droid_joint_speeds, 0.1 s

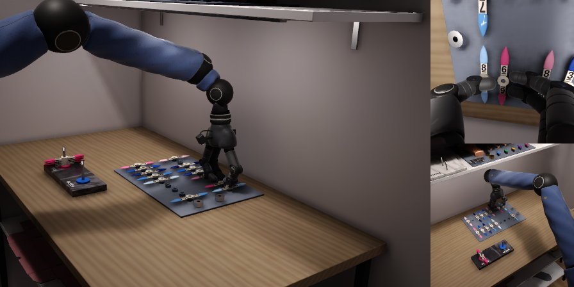R joints -44 130 -1 58 -61 44 35, 683 -965 19, -6 -8 -99, 61 78 -10, 21, tips 0 -22 159, 15 21 160, -15 21 160. Torso joints 415. Base. Camera -592 -1293 534, 92 26 -29, 28 -96 3

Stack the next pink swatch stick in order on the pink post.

[0.00, -0.01, 0.00, 0.02, 0.01, -0.02, 0.01, 0.94, 0.000, 0.000, 0.000, 0.000, 0.000, 0.000, 0.000, 0.000, 0.000, 0.000, 0.000, 0.000, 0.00]
